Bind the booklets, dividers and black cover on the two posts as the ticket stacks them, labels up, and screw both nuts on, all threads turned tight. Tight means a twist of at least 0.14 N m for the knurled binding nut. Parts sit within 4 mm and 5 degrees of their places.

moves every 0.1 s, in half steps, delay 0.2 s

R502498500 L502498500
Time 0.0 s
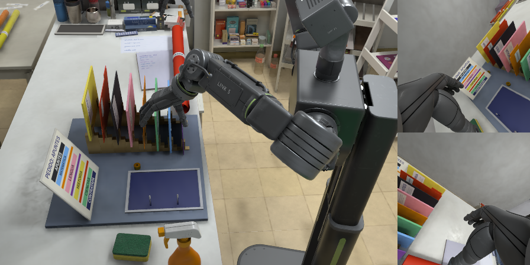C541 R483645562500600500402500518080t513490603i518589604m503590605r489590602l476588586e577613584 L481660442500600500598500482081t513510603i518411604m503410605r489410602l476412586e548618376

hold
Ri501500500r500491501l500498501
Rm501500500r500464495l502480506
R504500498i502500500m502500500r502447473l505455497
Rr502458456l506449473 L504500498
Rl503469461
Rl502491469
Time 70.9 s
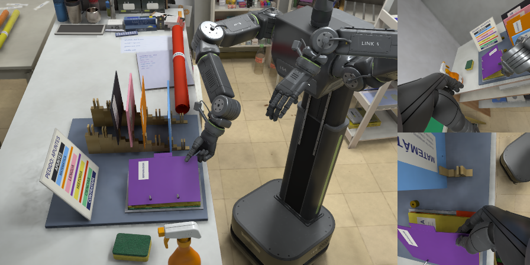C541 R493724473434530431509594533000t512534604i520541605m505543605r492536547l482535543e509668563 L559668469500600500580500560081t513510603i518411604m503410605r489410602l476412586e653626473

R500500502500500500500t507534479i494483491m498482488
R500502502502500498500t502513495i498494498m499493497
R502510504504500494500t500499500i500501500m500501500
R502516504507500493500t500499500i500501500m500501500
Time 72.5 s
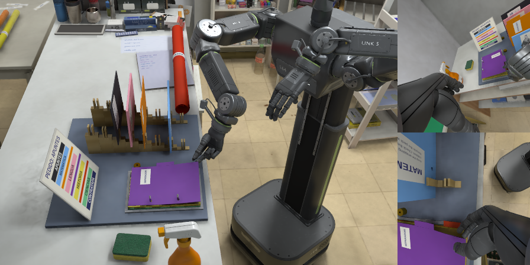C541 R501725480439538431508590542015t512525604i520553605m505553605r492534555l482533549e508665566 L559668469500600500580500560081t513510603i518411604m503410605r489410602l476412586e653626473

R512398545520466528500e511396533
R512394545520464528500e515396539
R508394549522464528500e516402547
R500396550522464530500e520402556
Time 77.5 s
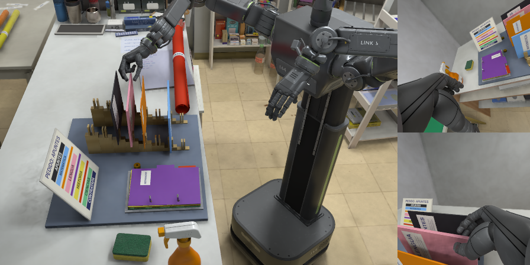C541 R444693538497568426400494499015t512525604i520553605m505553605r492534555l482533550e499658640 L559668469500600500580500560081t513510603i518411604m503410605r489410602l476412586e653626473

hold
Rt500502500i500497500m500497500
Rt500504500i500495500m500495500
Rt500504500i500495500m500495500
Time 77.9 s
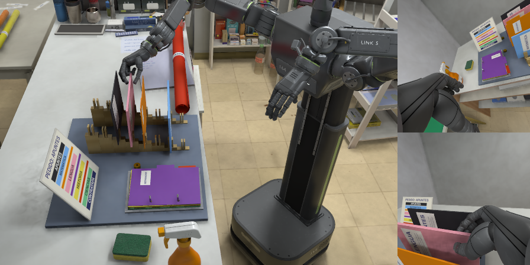C541 R444695538497568426400494499014t512525604i520553605m505552605r492534555l482533550e499659639 L559668469500600500580500560081t513510603i518411604m503410605r489410602l476412586e653626473

Rt500504500i500494500m500495500
Rt500504500i500494500m500495500
Rt500504501i500494500m500494500
Rt501508498i499495498m500496498
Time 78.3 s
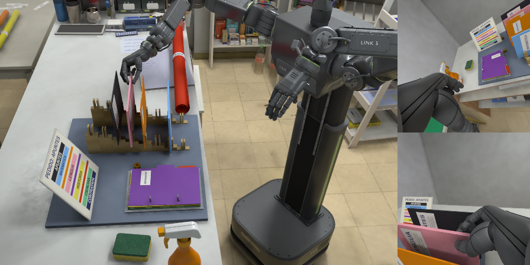C541 R444695538497568426400494499004t512530604i520546606m505546606r492534555l482533550e499659639 L559668469500600500580500560081t513510603i518411604m503410605r489410602l476412586e653626473

Rt504526487i497488493m499489492r500500498l501500498
Rt507540472i495481488m498482486
Rt508542469i494479487m497480485r500500497
Ri494477487m496478485l500500498
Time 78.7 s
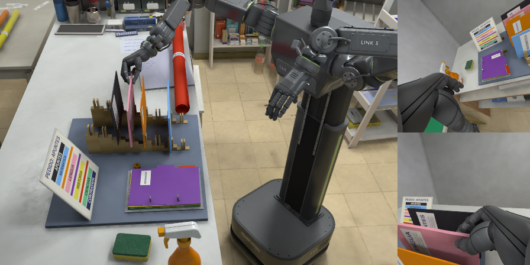C541 R444695538497568426400494499000t512532604i520544605m507545605r492534554l482533548e499659639 L559668469500600500580500560081t513510603i518411604m503410605r489410602l476412586e653626473

Rt508540471i494477487r500500498
Rr500500498l500500498
Ri494476486r500500498l501501498
hold
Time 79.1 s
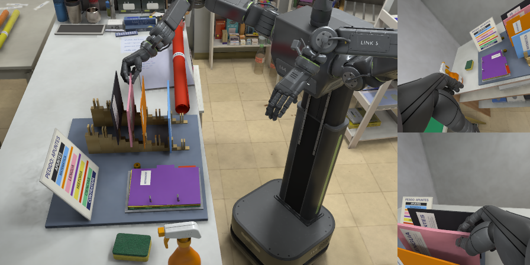C541 R444695538497568426400494499000t512533604i520545605m506545605r492534551l482533546e499659639 L559668469500600500580500560081t513510603i518411604m503410605r489410602l476412586e653626473

Rr500500498l500501498
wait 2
R504490500r500501498l500501499
R504480500
R504462500e504478496
R502442500498500500500
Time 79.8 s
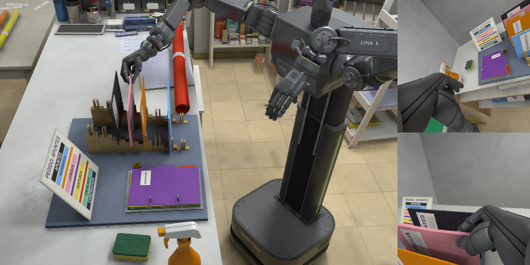C541 R444694538497568426400494499000t512533604i520544605m506545605r492534548l482535543e499659639 L559668469500600500580500560081t513510603i518411604m503410605r489410602l476412586e653626473

R502416500494500500500r499501499
R502394498492500499500
R504374496486500499500
R504364494484500499500e512462495
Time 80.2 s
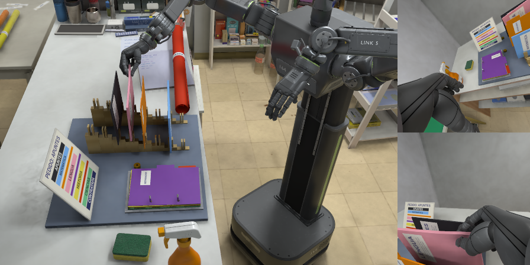C541 R444683537497566425400494499000t512533604i520544605m506545605r491535547l482535543e501654639 L559668469500600500580500560081t513510603i518411604m503410605r489410602l476412586e653626473

R507362491480500498500e513460491
R509370487478502496500
R516392479477506492500
R524420472475512486500
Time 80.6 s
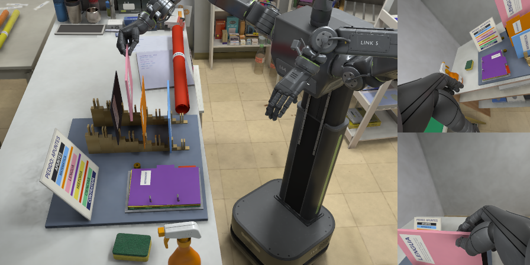C541 R444661536497559419400496500000t512533604i520544605m506545605r491535547l482535543e503648638 L559668469500600500580500560081t513510603i518411604m503410605r489410602l476412586e653626473

R533456463474518480500
R542484453470522473500
R546506448470524469500
R551516444469526467500
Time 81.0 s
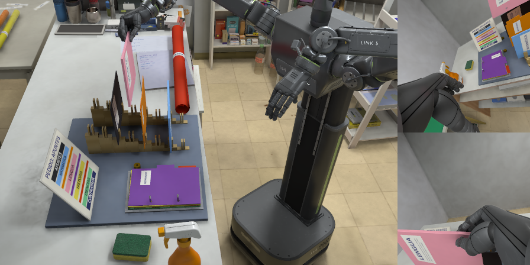C541 R448651530495547412401506508000t512533604i520544605m506545605r491535547l482535543e503644635 L559668469500600500580500560081t513510603i518411604m503410605r489410602l476412586e653626473

R551520442469526467500
R553520442469526467500e494486451
R553520442469526465500
R553520442469526465500
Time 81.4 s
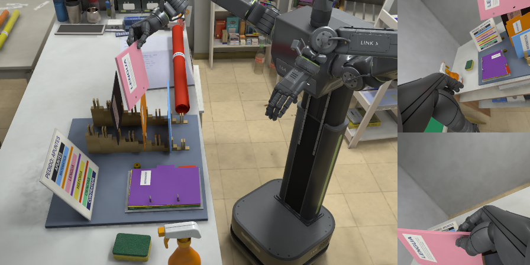C541 R456654520490533406406526520000t512533604i520544605m506545605r491535547l482535543e502643629 L559668469500600500580500560081t513510603i518411604m503410605r489410602l476412586e653626473

R553522442469528465500
R555526440469528465500
R557534438469528465500
R559548437469526465500
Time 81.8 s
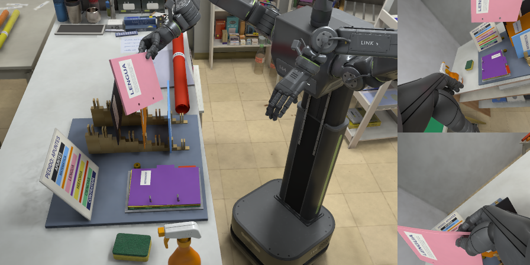C541 R464657511480520404416547527000t512533604i520544605m506545605r491535547l482535543e501642620 L559668469500600500580500560081t513510603i518411604m503410605r489410602l476412586e653626473

R564564435469526467500e493514415
R568580431469526467500
R572590430469526465500
R574598428469526465500
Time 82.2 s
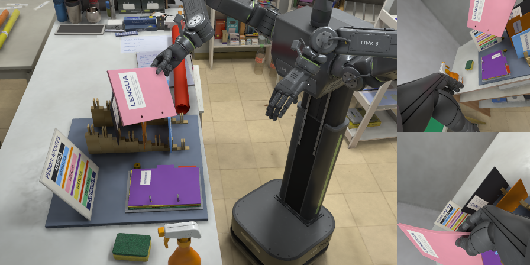C541 R473666500469509405431566529000t512533604i520544605m506545605r491535547l482535543e499644607 L559668469500600500580500560081t513510603i518411604m503410605r489410602l476412586e653626473

R574602428469526465500
R574604428471526465500e511554387
R574602428471528465500e525540386
R572602432471526467500e535532389
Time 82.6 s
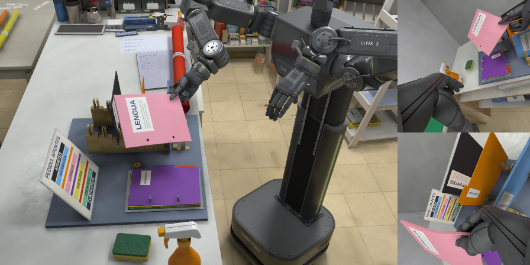C541 R484682488456500410449582525000t512533604i520544605m506545605r491535547l482535543e499652590 L559668469500600500580500560081t513510603i518411604m503410605r489410602l476412586e653626473

R561598441472524470500e538530401
R546596452474522472500e531546418
R527592468476520474500e519558441
R510588481480518478500
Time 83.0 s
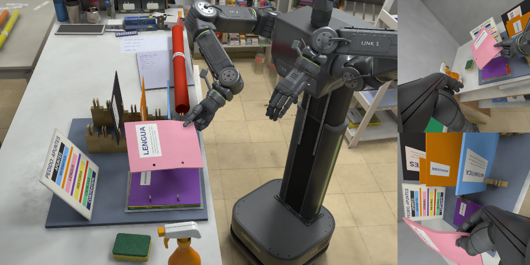C541 R493698477443496418467593518000t512533604i520544605m506545605r491535547l482535543e505657574 L559668469500600500580500560081t513510603i518411604m503410605r489410602l476412586e653626473

R497580492483514483500
R492572499485512485500
R492558501489508487500
R494544503493506491500
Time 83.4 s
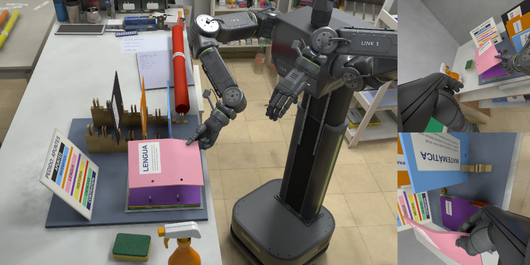C541 R494712474436495424479597511000t512533604i520544605m506545605r491535547l482535543e505667569 L559668469500600500580500560081t513510603i518411604m503410605r489410602l476412586e653626473

R496526504494504496500
hold
hold
hold
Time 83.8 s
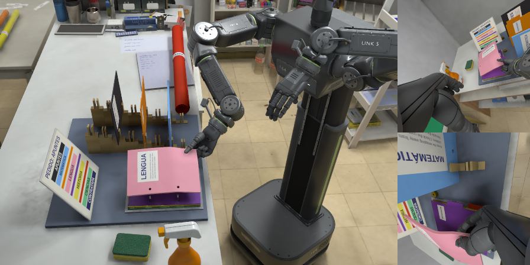C541 R493718474433495426484598508000t512533604i520544605m506545605r491535547l482535543e505671568 L559668469500600500580500560081t513510603i518411604m503410605r489410602l476412586e653626473

hold
hold
hold
R500498504
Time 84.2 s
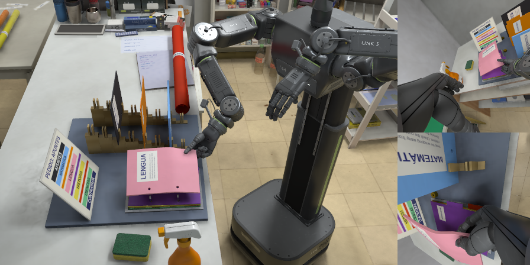C541 R493718475433495426484598507000t512533604i520544605m506545605r491535547l482535543e505672568 L559668469500600500580500560081t513510603i518411604m503410605r489410602l476412586e653626473

hold
hold
R500504504500500498500
R500512504
R500516502
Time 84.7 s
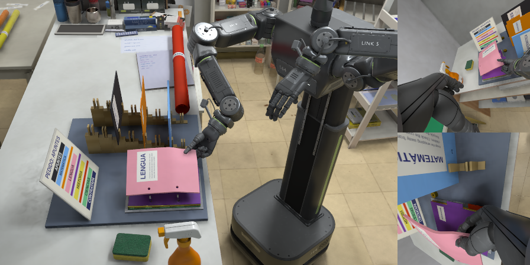C541 R492718475433495426484598508000t512533604i520544605m506545605r491535547l482535543e505672569 L559668469500600500580500560081t513510603i518411604m503410605r489410602l476412586e653626473

R502518502
R502518502
R502518504500500498500t509540470m498478486r500501500
R502516504504502496500
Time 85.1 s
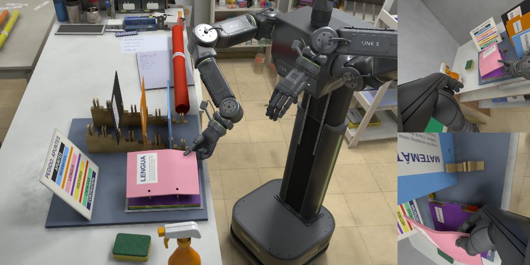C541 R492721474433496426485599508000t512533604i520544605m506545605r491535547l482535543e505673568 L559668469500600500580500560081t513510603i518411604m503410605r489410602l476412586e653626473

R504512502511502493500
R506508500515504491500
R506504500519504488500e514486481
R506504500521506488500
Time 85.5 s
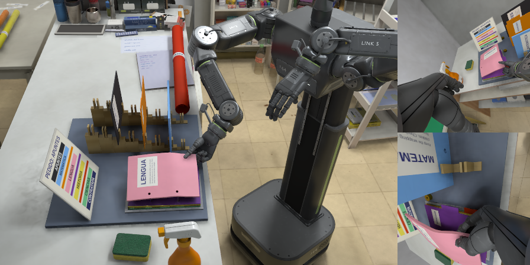C541 R492723475432498426487599510000t513532604i520544605m505544605r491536547l482535543e505674568 L559668469500600500580500560081t513510603i518411604m503410605r489410602l476412586e653626473

R504502500519506488500
R504502500515504491500
hold
hold
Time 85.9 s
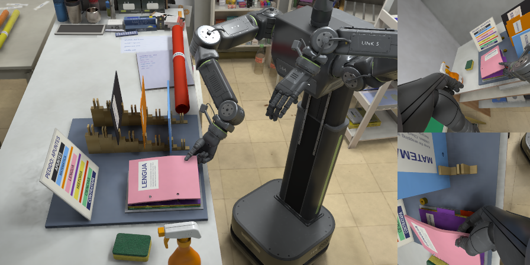C541 R493725474431512429494597522000t513532604i520544605m505544605r491536547l482535543e508672564 L559668469500600500580500560081t513510603i518411604m503410605r489410602l476412586e653626473

R502498504500500498500
hold
hold
R502498502502500498500t506534480i495481490m499484490
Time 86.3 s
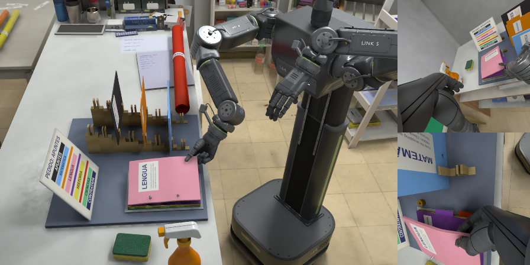C541 R493725474430515430496597525000t513532604i520544605m505544605r491536547l482535543e508672564 L559668469500600500580500560081t513510603i518411604m503410605r489410602l476412586e653626473

R500500502506500495500t502513495i498493497m500494497
R500506502513500487500t500499500i500501500m500501500
R500510502518500481500t500499500
R502514504522500478500t500499500i500502500m500502500
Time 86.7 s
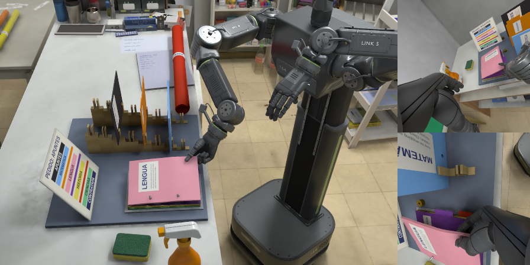C541 R493725474431518430498596527001t512531604i520545605m505545605r491536547l482535543e508672564 L559668469500600500580500560081t513510603i518411604m503410605r489410602l476412586e653626473

R507512507522500478500t500499500i500502500m500502500
R513510511518500481500t500496500i500506500m500506500r500499501l500499501
R521506518513500489500i500507500m500506500r500500503l500500502
R528502524506500495500i500507499r500500504l500499503
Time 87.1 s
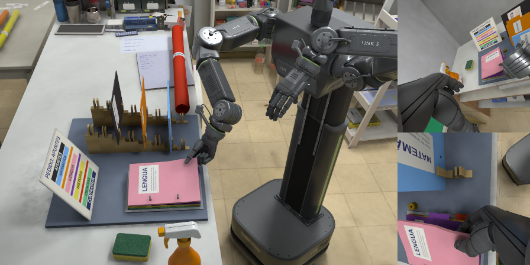C541 R494728474434534433509592538006t512529604i520548606m505548605r491536547l482535543e510673562 L559668469500600500580500560081t513510603i518411604m503410605r489410602l476412586e653626473

R534498531r500497504l501498503
R528490528502496500500i500500499r500498504l501499504e493478511
R520478524504492504500i500498500r500499504l500500503e498468506
R514458525509486511500i500498501e499446512
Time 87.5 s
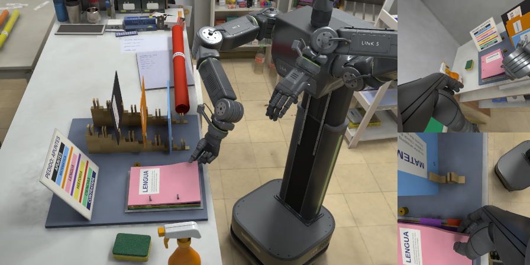C541 R498729478435539435512590542016t512526604i520555605m505553605r491534552l482533546e508671564 L559668469500600500580500560081t513510603i518411604m503410605r489410602l476412586e653626473

R512438529513480517500l500500501e501432516
R511418537516474521500r500500501e506406521
R513404543520468526500e510396529
R514394547522466528500l500500501e521382534
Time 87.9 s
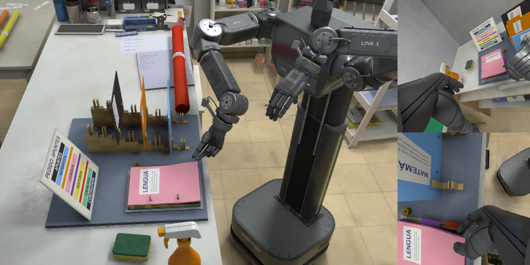C541 R501722481438538431503589546015t512525604i520554606m505553605r491534555l482533549e508661566 L559668469500600500580500560081t513510603i518411604m503410605r489410602l476412586e653626473

R514392549524464528500e523390540
R506392553524464530500
R495396556524464530500
R479402562524464530500e510420575
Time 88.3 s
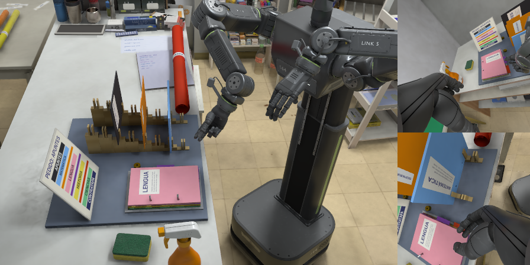C541 R503706488447538424480581555015t512525604i520553606m505553605r491534556l482533550e511643573 L559668469500600500580500560081t513510603i518411604m503410605r489410602l476412586e653626473

R460406569524464530500e511420587
R444414576524462530500l501499500e504434601
R433422581524464530500e493452610
R425434584524464530500e483476615
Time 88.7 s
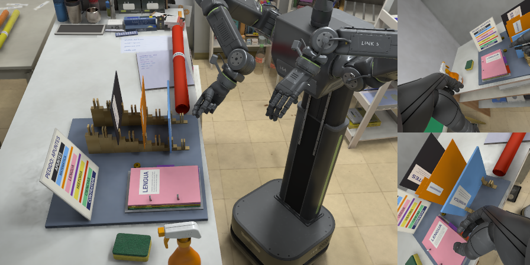C541 R500690497456540419456569558015t512525604i520553606m505553605r491534556l482533550e512631587 L559668469500600500580500560081t513510603i518411604m503410605r489410602l476412586e653626473

R421446586524464530500e476498618
R421462586524464528500e474512618
R421476586524464530500
R423484586522464530500e472540616
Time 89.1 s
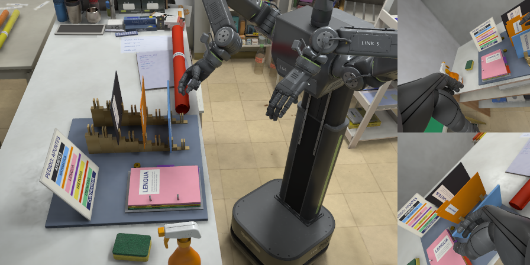C541 R488680510466544417434552554015t512525604i520553606m505553605r491534556l482532550e509628606 L559668469500600500580500560081t513510603i518411604m503410605r489410602l476412586e653626473

R423492586522462530500e468562618
R421494586522464530500e472574616
R421496584524464530500e479580611
R423498582524464530500e490576601
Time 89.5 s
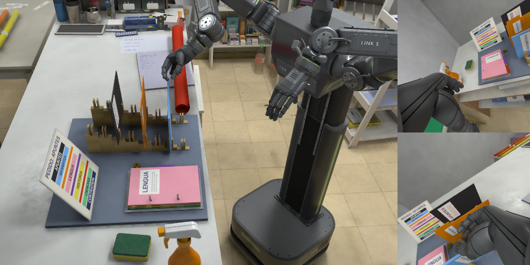C541 R476678523476550417417534544015t512525604i520553606m505553605r491534556l482532550e504636625 L559668469500600500580500560081t513510603i518411604m503410605r489410602l476412586e653626473

R428500576524464530500e496574592
R436510567524464530500e500570578
R447518558522464530500e501568564
R458528543522464530500e502558550
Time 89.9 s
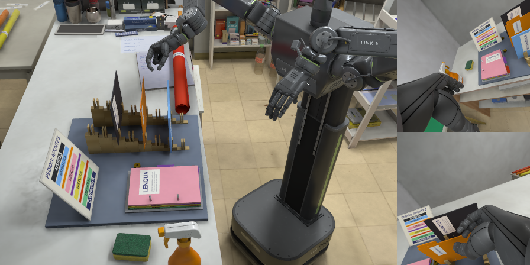C541 R463678536484557420406515529015t512525604i520553606m505553605r491534556l482532550e503648640 L559668469500600500580500560081t513510603i518411604m503410605r489410602l476412586e653626473

R469534532520466528500 L502500500
R480534522516472523500
R487528515512480519500
R493518509509488511500
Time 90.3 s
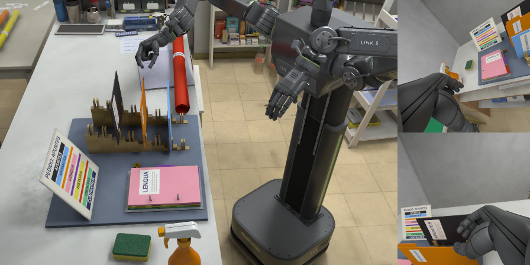C541 R457683543490565424401497511015t512525604i520553606m505553605r491534556l482532550e504656647 L559668469500600500580500560081t513510603i518411604m503410605r489410602l476412586e653626473

hold
hold
hold
hold
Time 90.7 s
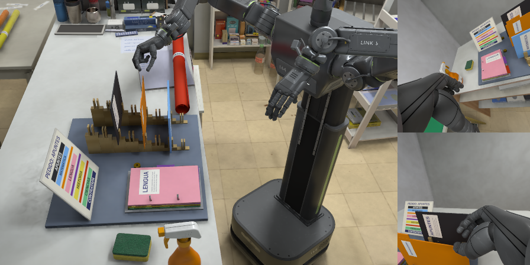C541 R455686544491568427400491503015t512525604i520553606m505553605r491534556l482532550e504658648 L559668469500600500580500560081t513510603i518411604m503410605r489410602l476412586e653626473

hold
hold
R504498500
R504498498
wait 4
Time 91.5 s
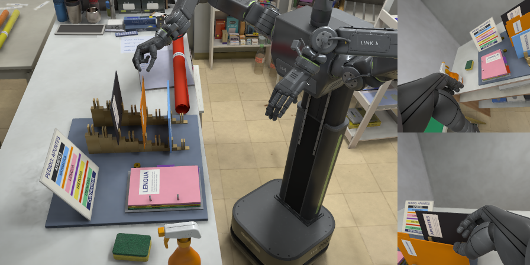C541 R455686544491568427400491503015t512525604i520553606m505553605r491534556l482532550e504658648 L559668469500600500580500560081t513510603i518411604m503410605r489410602l476412586e653626473

R502504498
R502512494
R501524488
R499536482
R498544478
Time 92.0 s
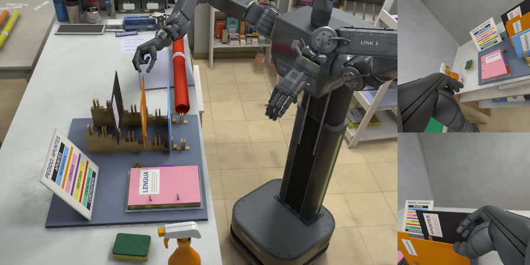C541 R455688543491568427400491503015t512525604i520553606m505553605r491534556l482532550e503658647 L559668469500600500580500560081t513510603i518411604m503410605r489410602l476412586e653626473

R498548478
R499540482
R501530486
R501518492
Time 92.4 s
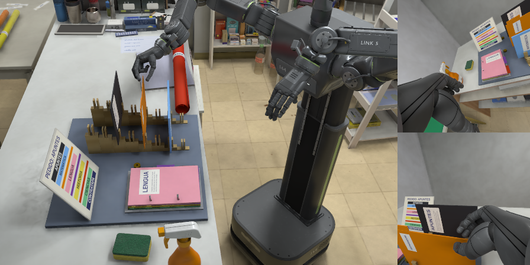C541 R454694540491568427400491503015t512525604i520553606m505553605r491534556l482532550e501659644 L559668469500600500580500560081t513510603i518411604m503410605r489410602l476412586e653626473

hold
hold
Rt500502500i500496500m500497500
Rt500504500i500494500m500495500
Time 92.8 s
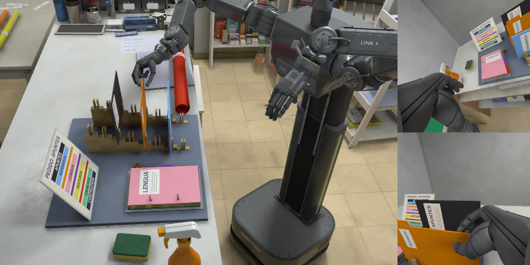C541 R454698538491568427400491503015t512525604i520553606m505553605r491534556l482532550e500660642 L559668469500600500580500560081t513510603i518411604m503410605r489410602l476412586e653626473

Rt500504500i500494500m500495500
Rt500504500i500493500m500494500
Rt500504500i500494500m500494500
Rt500504500i500495499m500494500
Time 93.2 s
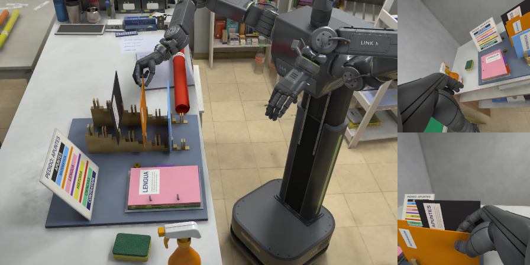C541 R454698538491568427400491503005t512529604i520547606m505548606r491534556l482532550e500660642 L559668469500600500580500560081t513510603i518411604m503410605r489410602l476412586e653626473

Rt500504500
Rt501508497i498494498m500496497
Rt503526487i496486494m499488492r500500498l500500498
Rt507539473i493478488m498481486
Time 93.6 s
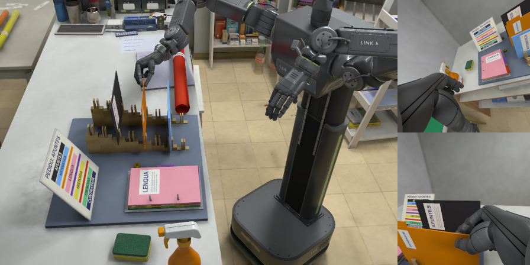C541 R454698538491568427400491503000t512532605i520543606m505543606r491534556l482532550e500660642 L559668469500600500580500560081t513510603i518411604m503410605r489410602l476412586e653626473

Rt508541469i494476485m498480485r500500497l501500498
Rt507540470i494474484m499480485l501500498
Rt507539471i493475485r500500498
Rr500500498l500500498
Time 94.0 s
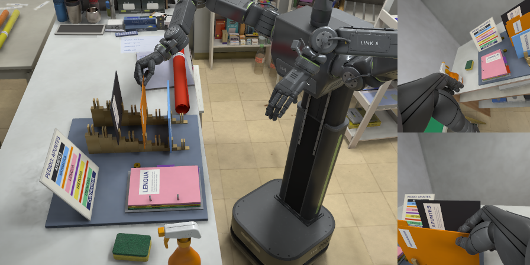C541 R454698538491568427400491503000t513535603i520542606m505542605r492534553l483533548e500660642 L559668469500600500580500560081t513510603i518411604m503410605r489410602l476412586e653626473

R502490500i492476486r500500498l500500498
R502480500
R502462500498500502500r500500498l500501498
R502442500
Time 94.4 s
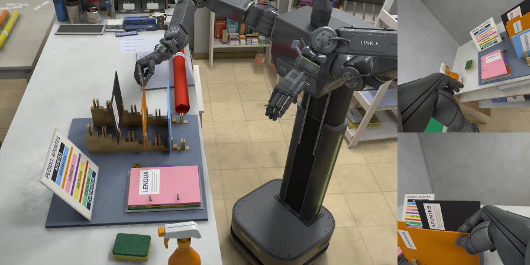C541 R454697538491568427400491503000t513534603i520542606m505542605r492533551l482533545e500660642 L559668469500600500580500560081t513510603i518411604m503410605r489410602l476412586e653626473

R504418500494500500500
R504396498490498499500r500501499l500501499
R504378496486498499500
R504366494484500499500
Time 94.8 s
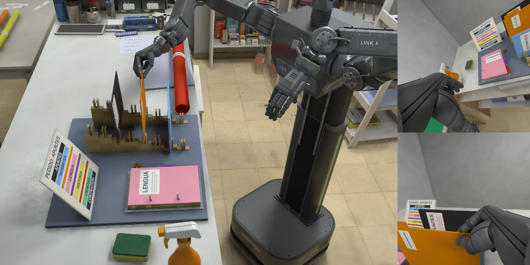C541 R454685538491566425400491503000t513534603i520542606m505542605r492534549l482534544e501657643 L559668469500600500580500560081t513510603i518411604m503410605r489410602l476412586e653626473

R505362490482502499500
R507368487480504496500t506539471r500501499l500501499
R512392481479508492500
R518418473477512486500
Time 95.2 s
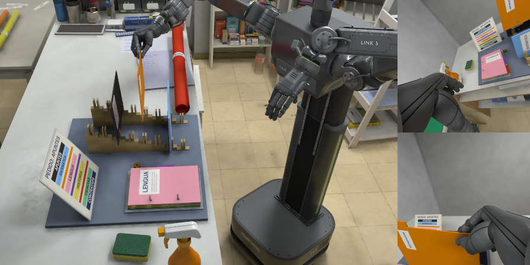C541 R454664537492559420400493505000t513534603i520542606m505542605r492534548l482535543e503652643 L559668469500600500580500560081t513510603i518411604m503410605r489410602l476412586e653626473

R527452462476518478500
R532480454476524472500r499501499e496470455
R536500449477528468500
R539510445477530468500
